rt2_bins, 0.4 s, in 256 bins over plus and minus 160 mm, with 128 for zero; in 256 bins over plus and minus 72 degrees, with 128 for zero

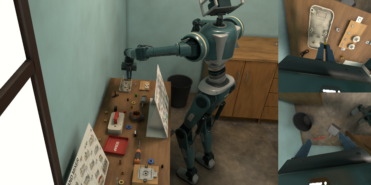R 499 -461 130, -1 -1 -100, -83 55 1, 92. L 516 326 100, -1 0 -100, -75 -66 1, 8. Base. Camera -889 1630 1275, 58 -59 -56, -70 -71 2

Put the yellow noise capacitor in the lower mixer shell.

0 128 128 128 128 128 128 41 129 127 124 128 128 128 255 128 128 128
